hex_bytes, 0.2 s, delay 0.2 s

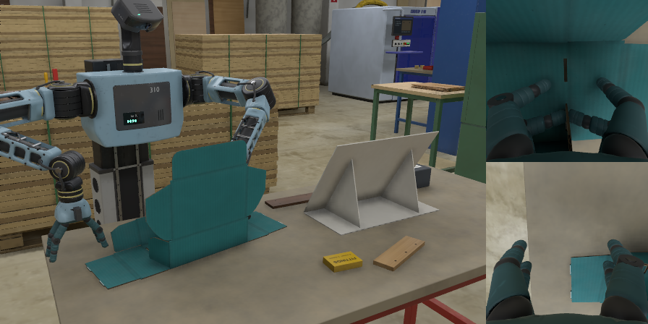R -431 547 1076, 1 100 -1, 80 0 59, 112, tips 19 -66 131, 19 67 131, -19 66 131, -19 -66 131. L -44 578 1258, -7 98 20, 81 -6 59, 64, tips 19 50 131, 19 -30 124, -19 -6 105, -19 8 106. Base. Camera 1388, 0 28 96, 100 0 0

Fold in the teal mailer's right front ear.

6D68DE7B88008008000008008008008008008008008008008008008008048017FF8008008006A3800800800800800800800800800800800800800800800
